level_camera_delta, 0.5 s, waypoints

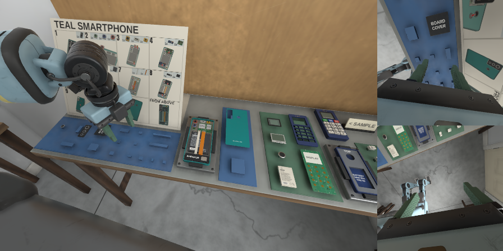R 433 129 -50, 0 100 0, 96 0 -28, 110. L -200 369 294, -1 100 0, 57 0 82, 57. Base. Head 16 50. Camera 415, 0 77 64, 100 0 0

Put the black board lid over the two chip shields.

R500500500500500500500 L417512529500452500500
